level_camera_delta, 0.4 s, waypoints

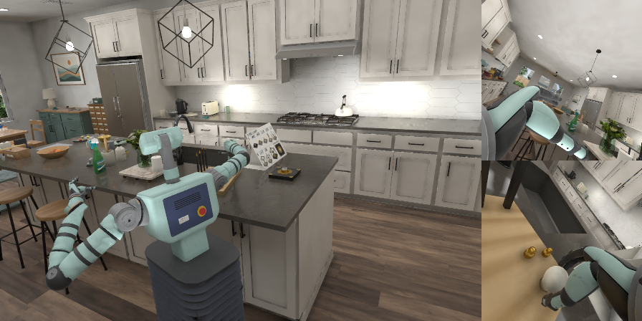R -110 722 2104, -1 100 0, 5 0 100, 56, tips 13 5 104, 20 73 105, 5 74 105. L -779 525 1386, 22 6 97, 88 42 -22, 81, tips 13 10 103, 18 -89 104, 3 -89 105. Base. Camera 786, -2 31 95, 100 6 0

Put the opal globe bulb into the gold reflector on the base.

R500500499500500500471t501513499i500491500m500491499 L500500500500500500500 B501500500
